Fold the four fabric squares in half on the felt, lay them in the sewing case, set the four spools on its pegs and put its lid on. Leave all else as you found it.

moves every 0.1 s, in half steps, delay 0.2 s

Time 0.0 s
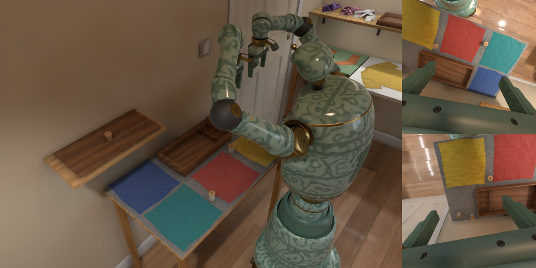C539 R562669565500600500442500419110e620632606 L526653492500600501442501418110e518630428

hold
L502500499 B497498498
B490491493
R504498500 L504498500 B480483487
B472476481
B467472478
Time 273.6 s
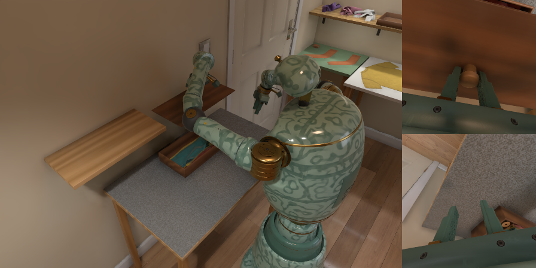C539 R573748598474597499505500400039e658706585 L490697556477595521433500426029e493673478

L508552502
L504550500
L502548499
L502546499
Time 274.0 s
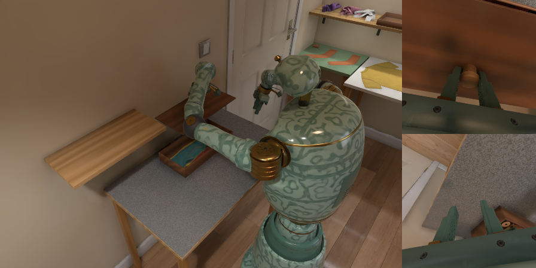C539 R573748598474597499505500400039e658706585 L491710557477595521433500426029e493682478

L501546497
L503548496
L501548497
L501548497
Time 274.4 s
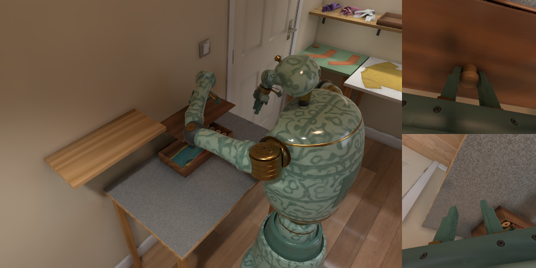C539 R573748598474597499505500400039e658706585 L491721557477595521433500426029e493689477

L501548497
L501548497
L498548496
L498550496
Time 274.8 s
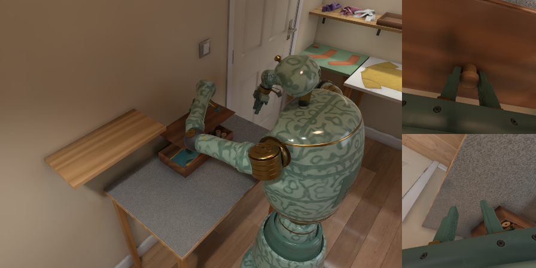C539 R573748598474597499505500400039e658706585 L491732557477595521433500426029e493696476

L500552496
L500550496
L500550496
L500552496
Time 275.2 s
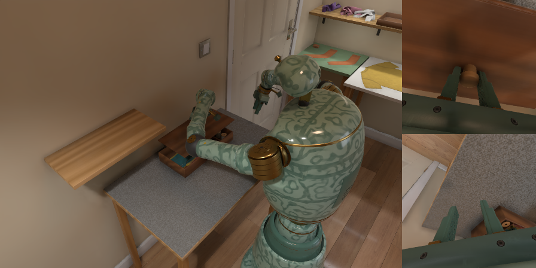C539 R573748598474597499505500400039e658706585 L490744557477595521433500426029e494702474

L497548495
L498528496
hold
hold
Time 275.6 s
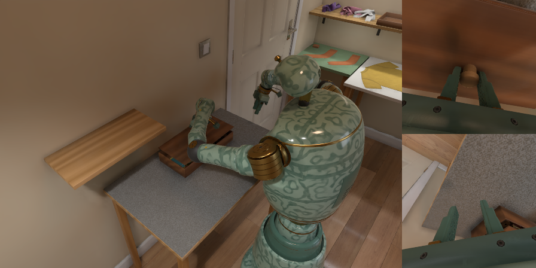C539 R573749598474597499505500400039e658706585 L489754556477595521433500426029e496707473

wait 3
L501496497
L499496498
hold
hold
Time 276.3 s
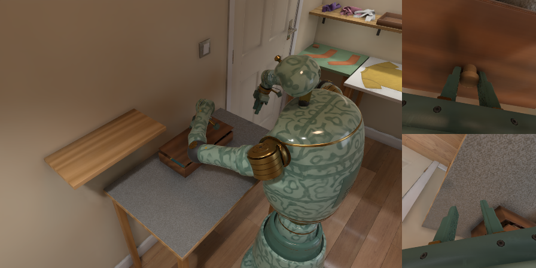C539 R573748598474597499505500400039e658706585 L489754556477595521433500426029e496707473

hold
L501502497
L499508498
L499512498
L499510498
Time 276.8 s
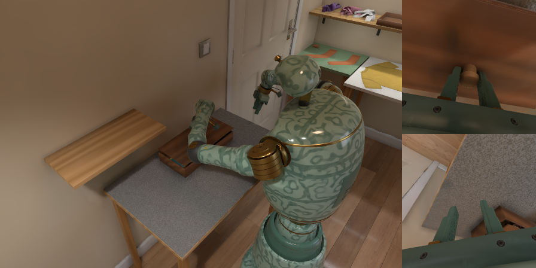C539 R573748598474597499505500400039e658706585 L489755556477595521433500426029e496708472

L500510500
L502510499
L502508499
L501506497
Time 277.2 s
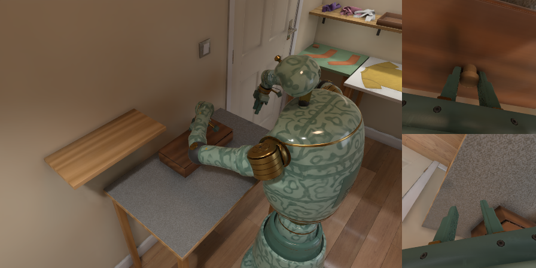C539 R573748598474597499505500400039e658706585 L489758556477595521433500426029e497709472

L502502499
hold
hold
hold
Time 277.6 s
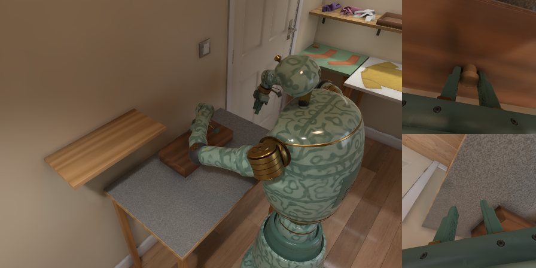C539 R573748598474597499505500400039e658706585 L489759556477595521433500426029e497710472

L499498498
L501500497
L502502499
L502504499
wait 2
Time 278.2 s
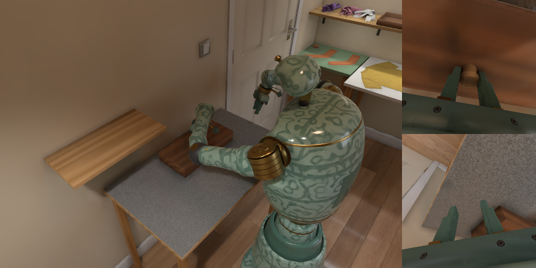C539 R573748598474597499505500400039e658706585 L489759556477595521433500426029e497710472

L502500499
L502498499
L502496499
hold
hold
L502498499502500499519
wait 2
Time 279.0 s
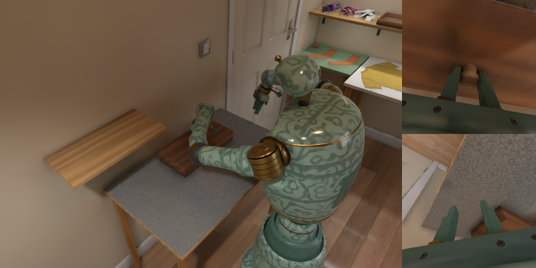C539 R573748598474597499505500400039e658706585 L489759556477595521433500426033e497710472

hold
L500500500500500500512
hold
hold
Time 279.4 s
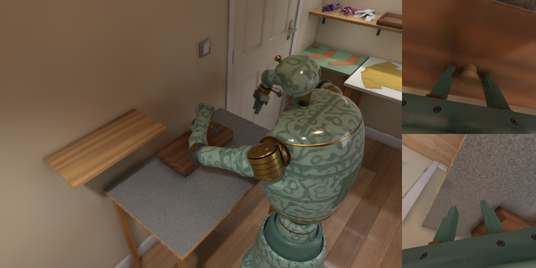C539 R573748598474597499505500400039e658706585 L489759556477595521433501426060e497710472

hold
L501492497500500500503
L503480496
L505464493500500500503
L508448489
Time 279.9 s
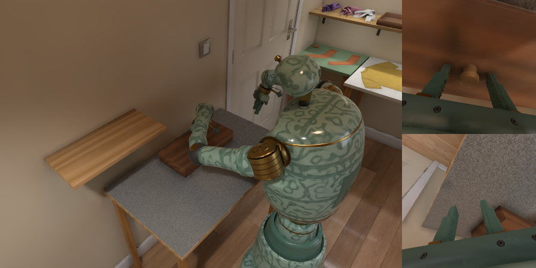C539 R573748598474597499505500400039e658706585 L489758556477595521433500426063e496709472

L509442488500500500504
L510446485
L511454483
L511464478497502499500
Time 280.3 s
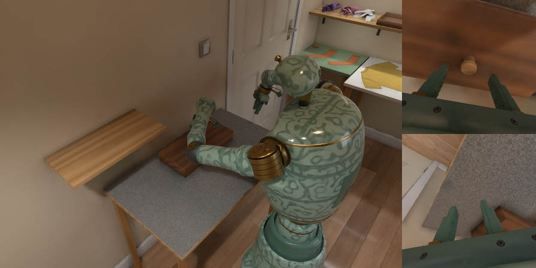C539 R573748598474597499505500400039e658706585 L491748554477595522433501426070e493705471

L510472469497504499503
L512476459497506499500
L510476449496510497500
L508476441496512497500
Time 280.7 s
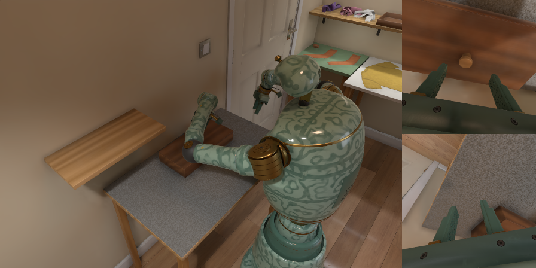C539 R573748598474597499505500400039e658706585 L493741548478595521431500428073e489703466

L507478430496514497504
L508482423495518496500
L507484414494520494500
L509488408493520495500
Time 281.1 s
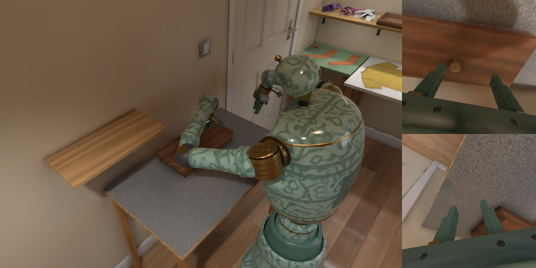C539 R573748598474597499505500400039e658706585 L495736535481596521424500434077e482701455

L508490402493522495503e478498419
L508494395493524495500
L507498414493520495500
L505500456
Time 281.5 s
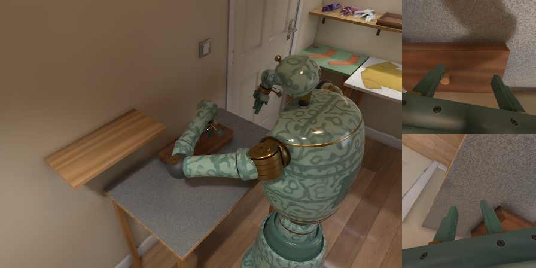C539 R573748598474597499505500400039e658705585 L497733515488597520415500447080e477700437

hold
hold
L500500500500500500500
hold
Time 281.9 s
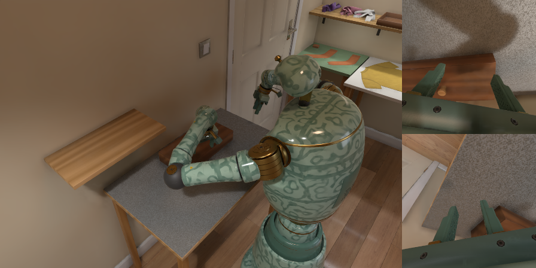C539 R573749598474597499505500400039e658706585 L498733507490598518412500453080e477699433

hold
hold
hold
hold
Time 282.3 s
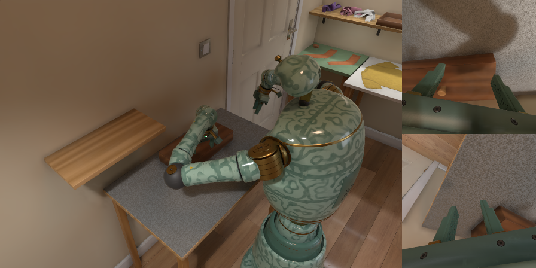C539 R573748598474597499505500400039e658706585 L498733507490598518412500453080e477699432

L500500500
hold
hold
hold
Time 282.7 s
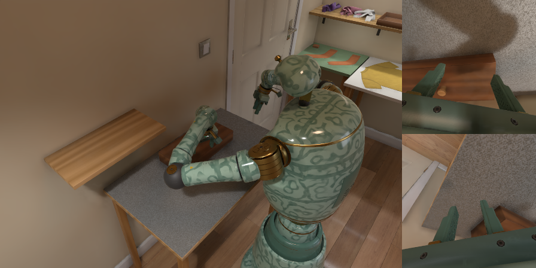C539 R573748598474597499505500400039e658706585 L498733507490598518412500453080e477699433

hold
hold
hold
hold
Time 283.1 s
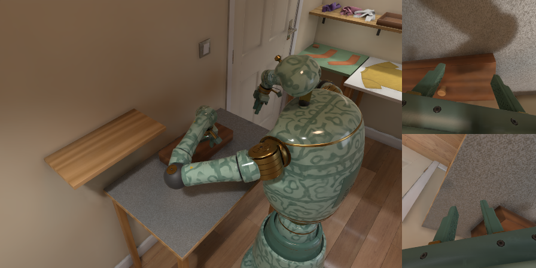C539 R573748598474597499505500400039e658706585 L498733507490598518412500453080e477699433

done
